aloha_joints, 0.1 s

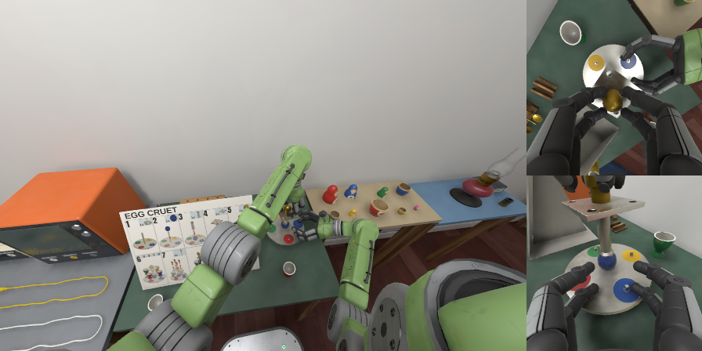R joints 37 -9 29 75 109 -122 44, 495 -227 843, 46 79 -40, 86 -51 0, 54, tips 18 -35 146, 18 35 146, -18 33 147, -18 -33 147. L joints -41 34 58 13 48 -132 130, 507 -175 954, 0 0 -100, -75 -66 0, 20, tips 18 18 147, 18 -18 147, -18 -18 146, -18 18 147. Torso joints 677. Base. Camera 113 -14 1529, 72 -11 -69, -16 -99 0
[-0.716, 0.593, 1.005, 0.225, 0.844, -2.300, 2.276, 0.16, 0.018, 0.018, 0.147, 0.018, -0.018, 0.147, -0.018, -0.018, 0.146, -0.018, 0.018, 0.147, 0.651, -0.151, 0.508, 1.308, 1.899, -2.129, 0.772, 0.43, 0.018, -0.035, 0.146, 0.018, 0.035, 0.146, -0.018, 0.033, 0.147, -0.018, -0.033, 0.147, 0.677, 0.000, 0.000, 0.000]

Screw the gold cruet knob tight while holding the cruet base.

[-0.714, 0.602, 1.005, 0.212, 0.841, -2.296, 2.426, 0.16, 0.018, 0.018, 0.147, 0.018, -0.019, 0.146, -0.018, -0.018, 0.146, -0.018, 0.018, 0.147, 0.650, -0.152, 0.505, 1.308, 1.891, -2.127, 0.765, 0.43, 0.018, -0.035, 0.146, 0.018, 0.035, 0.146, -0.018, 0.037, 0.148, -0.018, -0.034, 0.147, 0.675, 0.000, 0.000, 0.000]
